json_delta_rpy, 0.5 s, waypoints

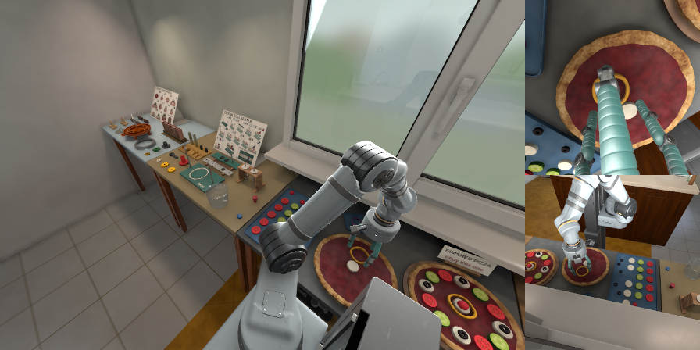R -48 -448 61, 0 1 -100, -100 -4 0, 85. Base. Camera -4 103 761, 51 -59 -63, -76 -65 0

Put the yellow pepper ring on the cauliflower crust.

{"arm": {"position": {"x": -0.2, "y": -2.3, "z": -9.5}, "rotation": {"roll": -0.4, "pitch": -0.3, "yaw": 0.7}}}
